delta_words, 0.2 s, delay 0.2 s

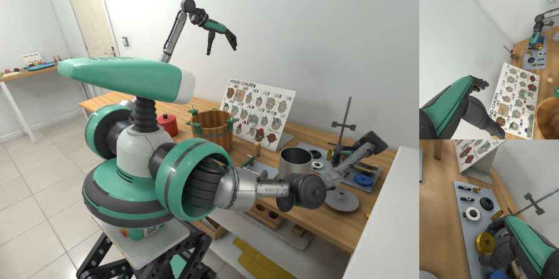R 481 645 752, 0 100 0, -4 0 100, 49, tips 15 14 124, 24 78 126, 6 78 126, -10 40 61, -21 40 55. L 35 200 1087, 9 97 22, -99 10 -3, 96, tips 15 12 123, 21 -106 124, 4 -106 125, -13 -107 122, -28 -104 102. Base. Camera 669, -5 52 86, 100 9 0

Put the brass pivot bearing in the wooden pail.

R left 1 up 24 away 1 close 15t501512499i499494500m500494499r500501496l500501497 L right 0 B500500500
